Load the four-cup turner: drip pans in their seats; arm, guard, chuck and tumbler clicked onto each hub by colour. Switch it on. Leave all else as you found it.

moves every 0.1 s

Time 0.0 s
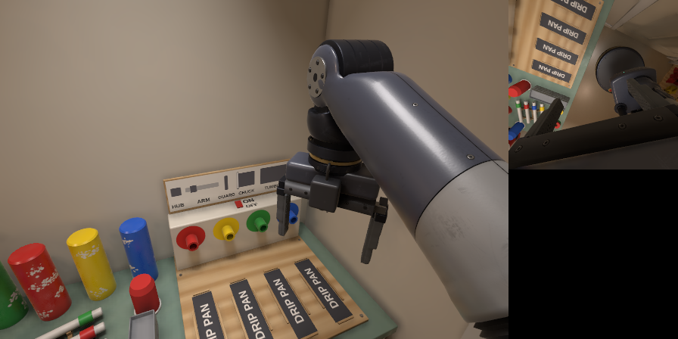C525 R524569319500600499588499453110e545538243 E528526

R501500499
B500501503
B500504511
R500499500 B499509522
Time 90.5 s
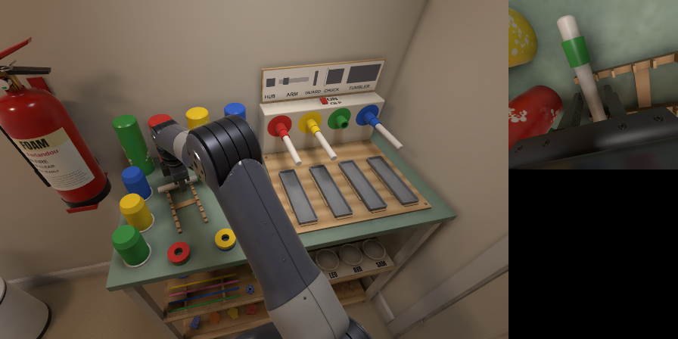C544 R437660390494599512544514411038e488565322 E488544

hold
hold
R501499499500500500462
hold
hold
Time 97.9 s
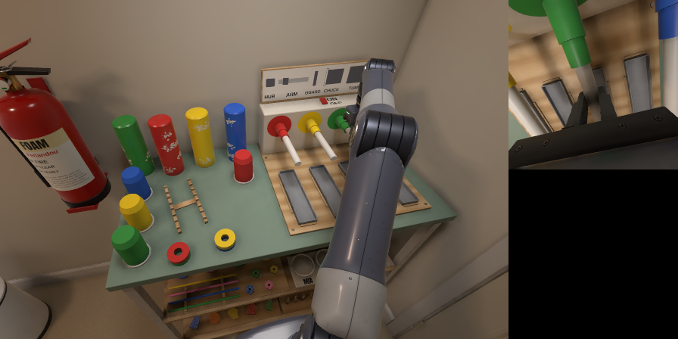C544 R584632414501600499598500521020e555570335 E488544

R499499498
hold
hold
R500499498500500500500 B500500500
hold
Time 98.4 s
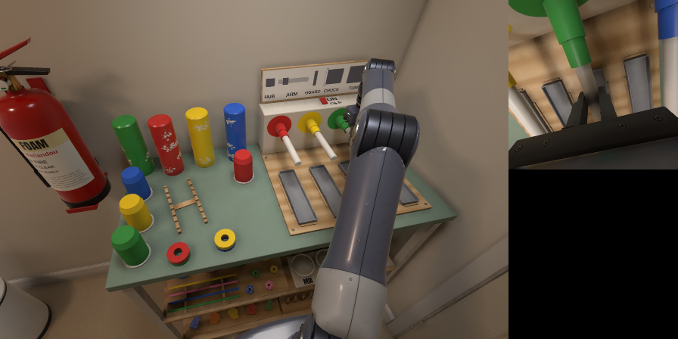C544 R584632414501600499598499521020e555569335 E488544

hold
hold
R500499499
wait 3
R500499499500500500540
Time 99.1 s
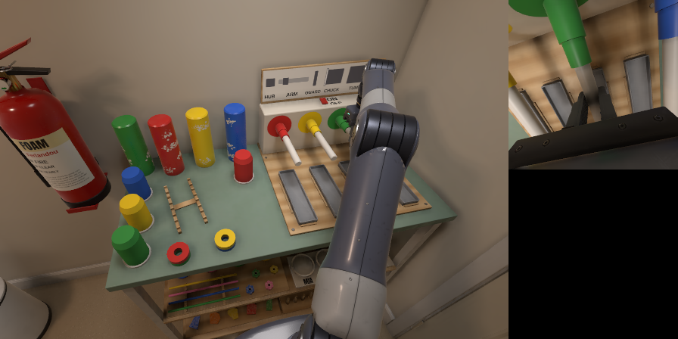C544 R584632414501600499598499521021e555569335 E488544

R500499499500500500540
R500499498500500500540
R500499498500500500540
R500499499500500500533
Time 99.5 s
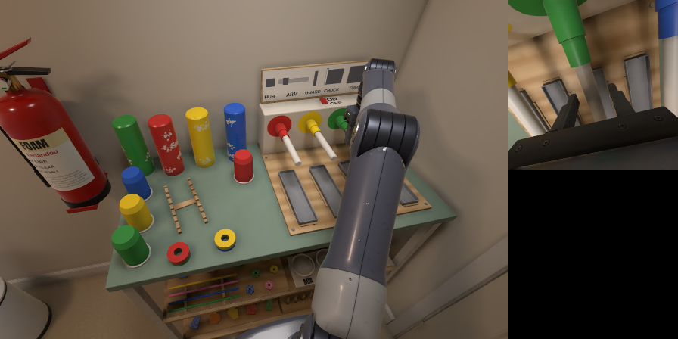C544 R584632414501600499598500521056e555569335 E488544

hold
hold
hold
R500498498
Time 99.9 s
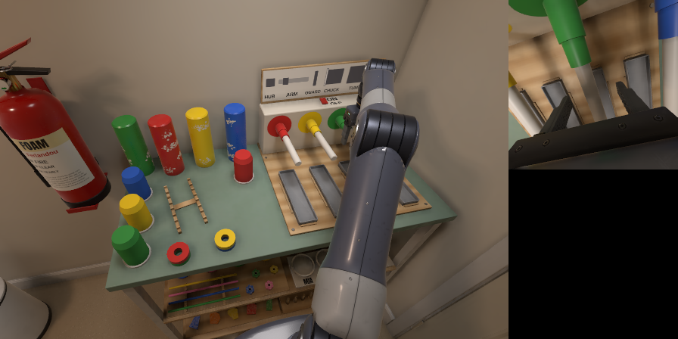C544 R584632414501600499598500521076e555569335 E488544

R499493496501500501500
R498486492
R494477485498500500500
R487472478495500499500
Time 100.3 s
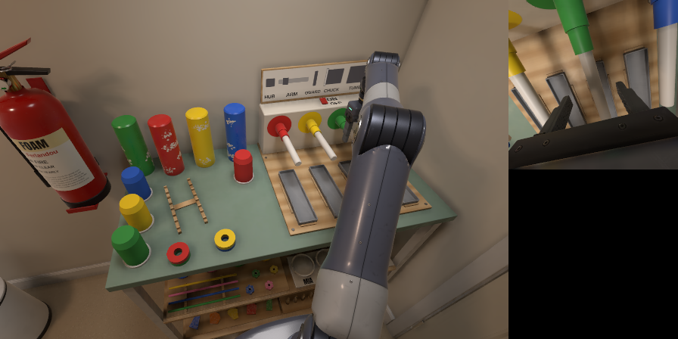C544 R583626411500600498598500521076e554565332 E488544

R473471470491500498500
R459474463488500497500
R449484460487500497500
R447494460487500497500
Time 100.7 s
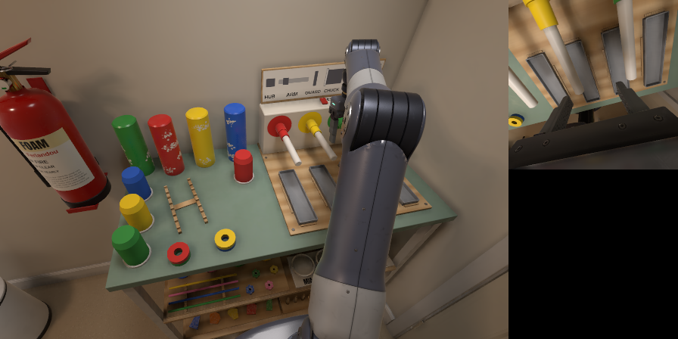C544 R564616395505598481598500521076e545554324 E488544

R445502462486500497500
R444506463487500498500
R444510464487500498500
R445512465488500498500
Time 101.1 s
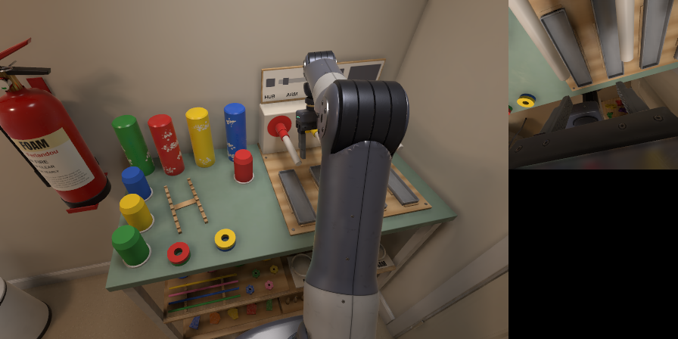C544 R541619379509593463598499521076e534548318 E488544

R445515467489500498500
R445517468489500499500
R444518469489500499500
R445519469489500498500
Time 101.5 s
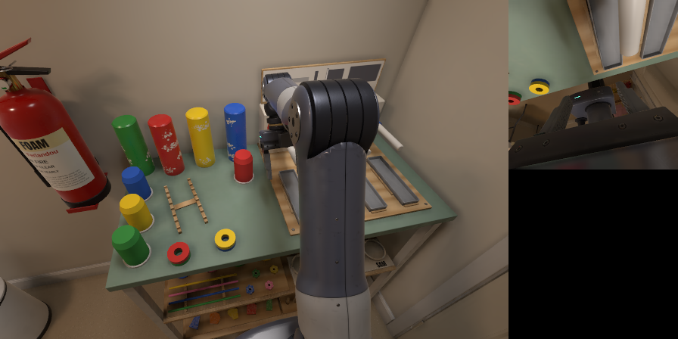C544 R520625367511586451598500522076e524547317 E488544

R445520469489501498500
R446520469490501499500
R446520470490500499500
R448521471490500499500
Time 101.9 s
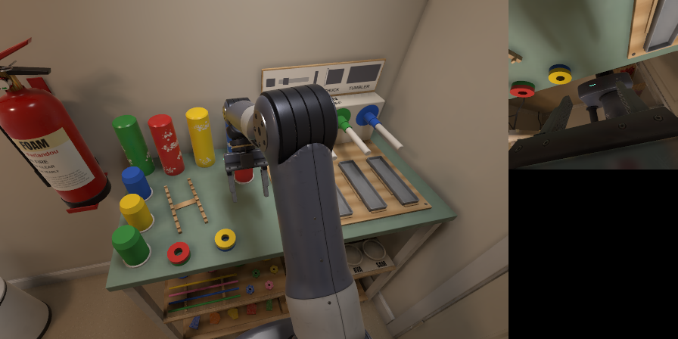C544 R494635353515576437598499522076e513550319 E488544

R455519476492500499500
R464517479493501499500
R473514483495501500500
R481511488496500500500
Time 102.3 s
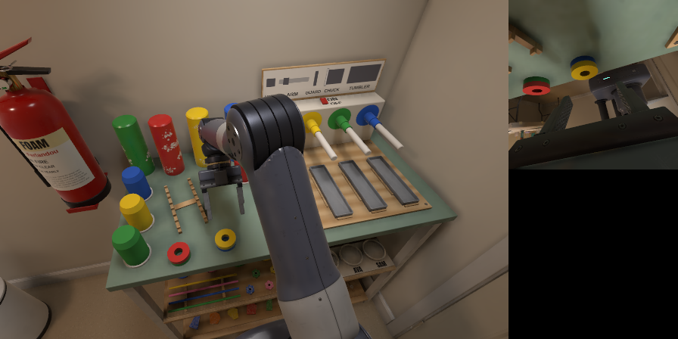C544 R480642344516569430598500522076e503555321 E488544

R490507492
R497504496
hold
hold
hold
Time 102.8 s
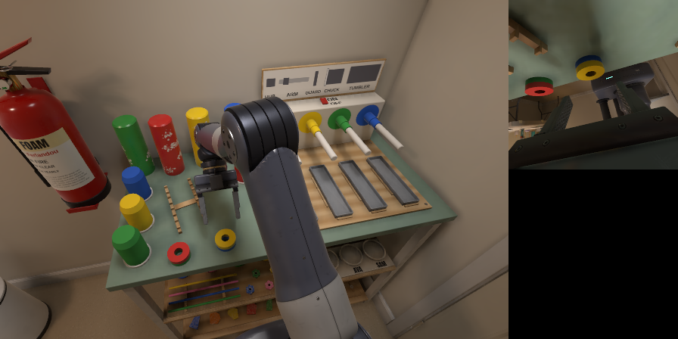C544 R478644343516569429598500522076e501557322 E488544

hold
hold
R502500499
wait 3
R501502498
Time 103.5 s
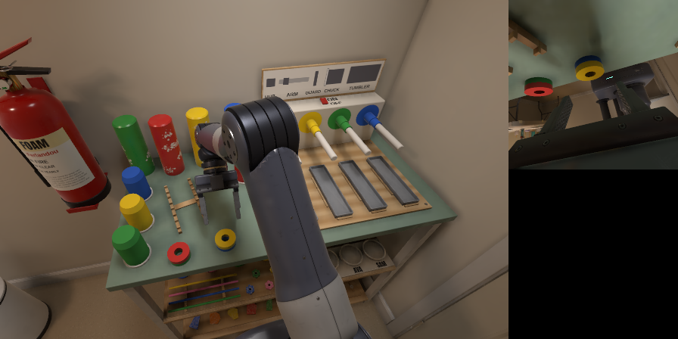C544 R478644343516569429598500522076e501557322 E488544

R502505496
R503510493499500500500
R503515490
R503519489
